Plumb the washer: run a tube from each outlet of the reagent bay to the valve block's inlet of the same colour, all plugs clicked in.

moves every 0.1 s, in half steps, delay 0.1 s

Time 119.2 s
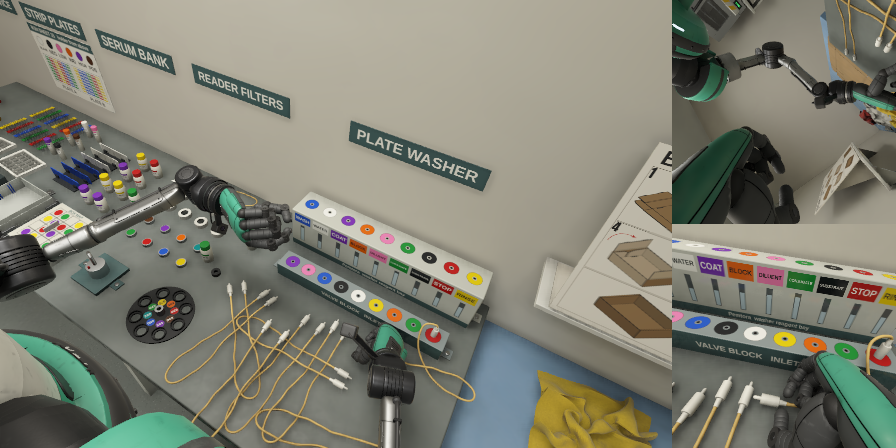C545 R527689348464588530563499577006t518532606i518562607m506544574r490540566l479539560e514639231 L486619369600491504496500600006t517468606i518438608m506456574r490460566l479461559e368636352

Rt499500500i500501500
hold
hold
hold
Ri500500501
Rt500504500i500497500
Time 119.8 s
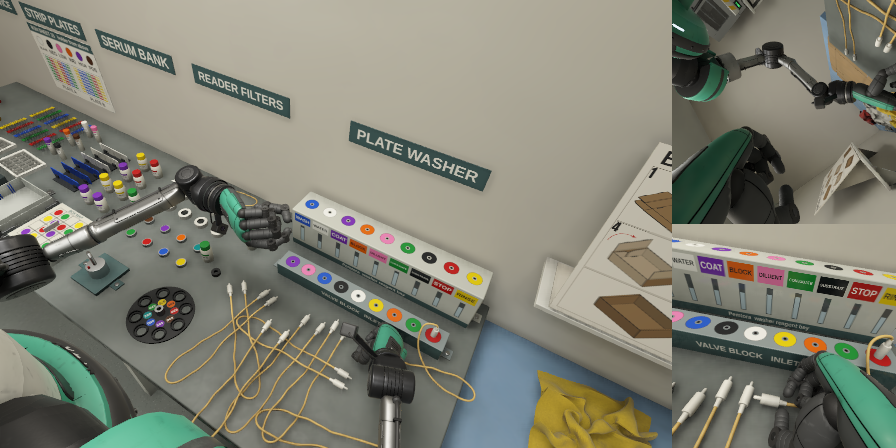C545 R527689348464588530563500577006t518532606i518562607m506544574r490540566l479539560e514639231 L487619369600491504496500600006t517468606i518438608m506456574r490460566l479461559e368636352

Rt500505500i500495500
R500502500
Ri501495500
Ri501495500
R500502500t500501500i501495500
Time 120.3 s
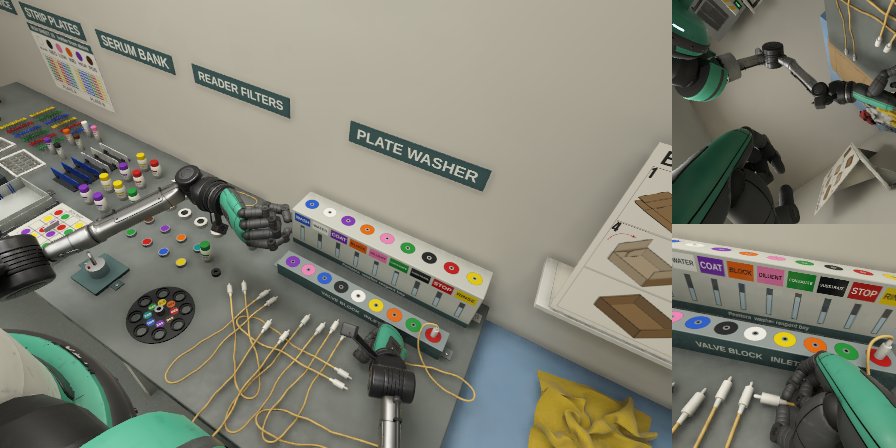C545 R528689348464588530563499577000t518537606i519557608m506544574r490540566l479539560e514639231 L487619369600491504496500600006t517468606i518438608m506456574r490460566l479461559e368636352

Rt500499500i500498499l500500499
Rt500503499i500496498m500500498r500500498l500500498
Rt500506497i501494496m500500497r500500497l500500497
Ri501495497m500500497r500500497
Ri501495497m500500497r500500497l501500497
